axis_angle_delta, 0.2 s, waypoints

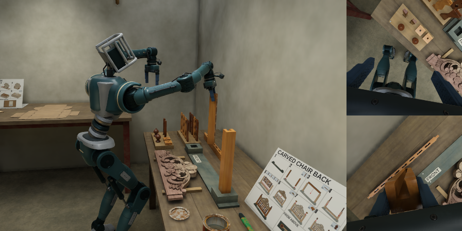R 557 -391 1082, 14 -23 -96, -87 -49 -1, 44. L 352 9 1153, 0 0 -100, 0 -100 0, 110. Base. Camera -711 -1469 1419, 63 73 -27, 76 -65 2

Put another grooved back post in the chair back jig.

right position: -2.5 2.4 0.1; rotation: 0.03 0.02 -1.00 15.5; gripper: 3.4
left position: 0.0 0.0 0.0; rotation: -0.51 -0.86 0.10 0.1
base: 0.0 0.0 0.0
